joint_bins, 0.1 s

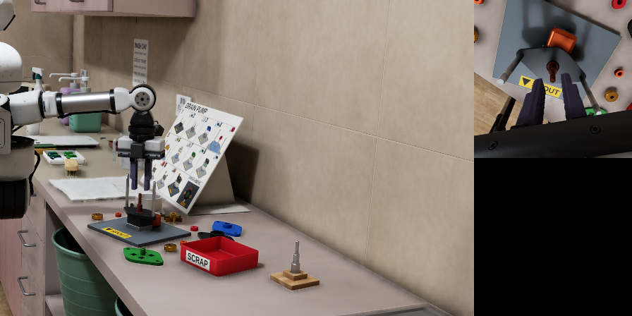R joints -86 106 76 108 70 97 -76, 636 215 1037, 1 -1 -100, 77 -64 1, 22. Torso joints 614. Base. Camera -60 -1390 1434, 51 84 -18, 86 -51 6

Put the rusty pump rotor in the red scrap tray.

128 127 129 129 129 127 128 51 128 128 128 128
